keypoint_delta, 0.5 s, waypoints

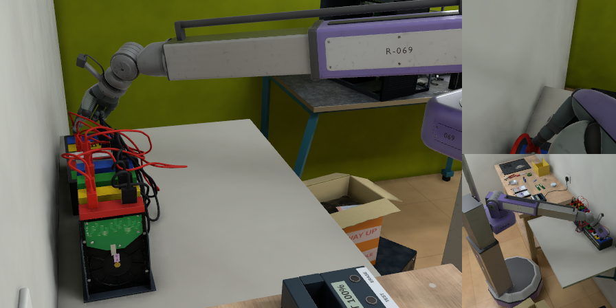R -358 492 1169, -51 81 -30, -27 18 95, 0, tips 15 40 123, 17 59 122, 7 33 71, -8 29 64, -17 31 57. Base. Camera 604, 1 43 90, 100 -2 0

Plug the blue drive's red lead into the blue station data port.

R501502498502499495499501504t502518493i502487496m500500499r500500499l501500501 B500500500
